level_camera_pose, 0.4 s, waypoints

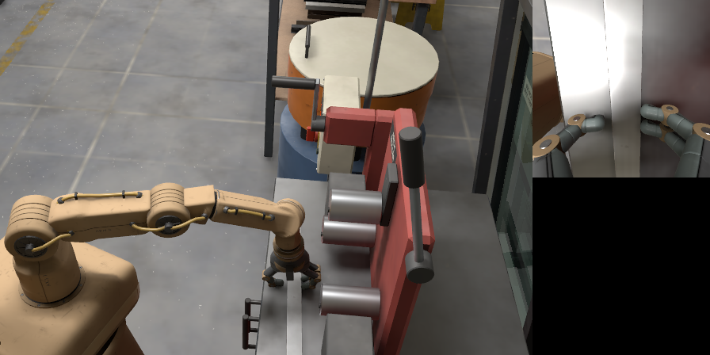R 83 1032 802, 10 99 9, 99 -10 -2, 35, tips 0 -24 106, 10 25 108, -10 26 108. Camera 1891, 2 67 74, 100 -3 0
R521758451510599509599490498035t500500500i500500500m500500500

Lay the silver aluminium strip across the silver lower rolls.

R518759451507600504600493497039t500495503i500501501m500500501
